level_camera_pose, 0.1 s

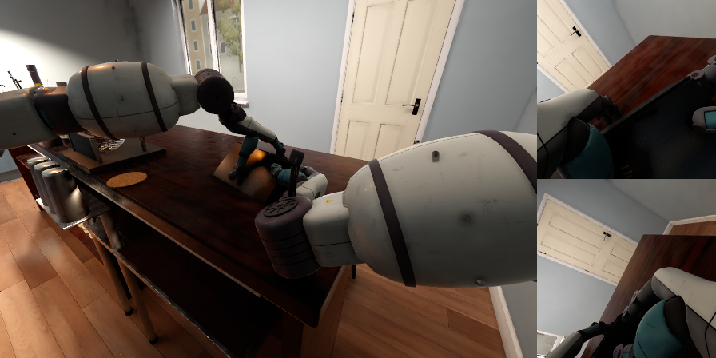R 38 204 483, -45 0 90, 86 26 43, 19, tips 22 38 153, 30 77 154, 6 77 154. L -23 251 588, 1 100 1, -75 1 -66, 119, tips 21 39 134, 30 -144 145, 6 -145 145. Camera 270, 0 43 90, 100 0 0
R509551371455500590586526543019t500500500i500500500m500500500 L494563397501600501425501434119t500500500i500500500m500500500

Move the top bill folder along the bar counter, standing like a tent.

R509551371455500589586526543019 L494562397500600500425500434119t500495504i500501499m500500499
